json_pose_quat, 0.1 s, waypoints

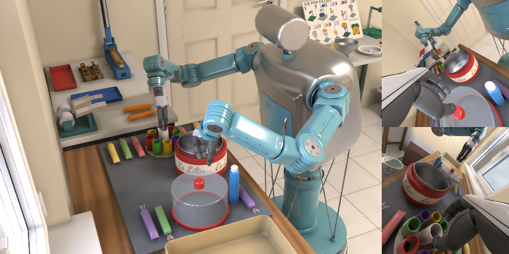R 578 -151 132, 0 0 -100, 30 95 0, 49, tips 15 15 124, 21 79 125, 4 79 125. L 584 251 210, 0 0 -100, -5 100 0, 24, tips 15 -27 124, 21 -66 125, 4 -66 125. Base. Camera 1002 1188 928, -32 -80 -51, -92 40 -4
{"right": {"position": [0.578, -0.151, 0.132], "rotation": [0.001, -0.152, -0.988, -0.001], "gripper": 0.049, "thumb": [0.015, 0.015, 0.124], "index": [0.021, 0.079, 0.125], "middle": [0.004, 0.079, 0.125]}, "left": {"position": [0.584, 0.251, 0.210], "rotation": [0.001, -0.026, 1.000, 0.000], "gripper": 0.024, "thumb": [0.015, -0.027, 0.124], "index": [0.021, -0.066, 0.125], "middle": [0.004, -0.066, 0.125]}, "base": [0.000, 0.000, 0.000]}

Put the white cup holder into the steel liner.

{"right": {"position": [0.578, -0.151, 0.124], "thumb": [0.015, 0.014, 0.124]}, "left": {"rotation": [0.001, -0.027, 1.000, 0.000], "middle": [0.004, -0.066, 0.126]}}
